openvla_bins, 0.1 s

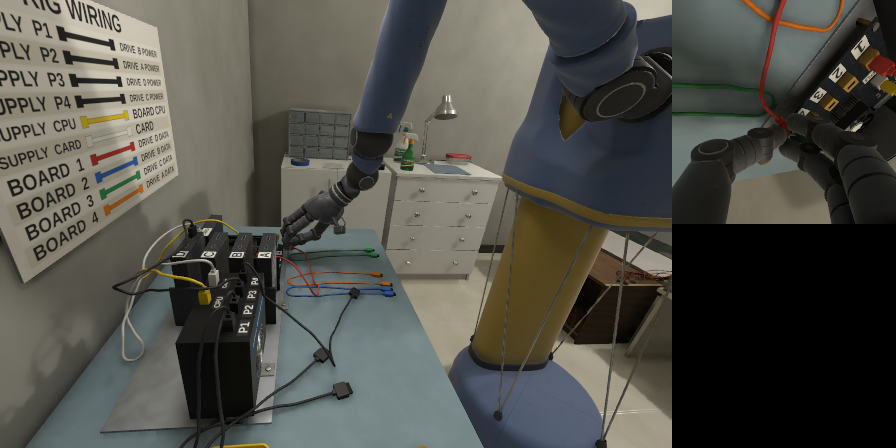R -119 45 810, -69 62 38, -62 -22 -76, 0, tips 0 -9 175, 15 12 179, -15 5 176. Base. Camera 1231, 7 -91 -41

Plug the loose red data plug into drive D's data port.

127 129 127 126 131 129 0 128 127 129 128 129 128 128 128 128 128 128 128
